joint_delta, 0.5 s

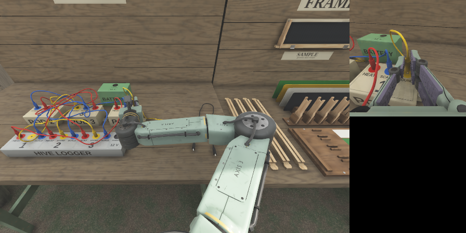R joints 40 94 -98 127 6 -76 -83, 815 187 101, 97 17 -17, 17 -98 1, 11. Torso joints 612. Base. Head 0 40. Camera 241 0 501, 77 0 -64, 0 -100 0

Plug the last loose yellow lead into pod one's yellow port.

R496493488490515508495489 B500500500
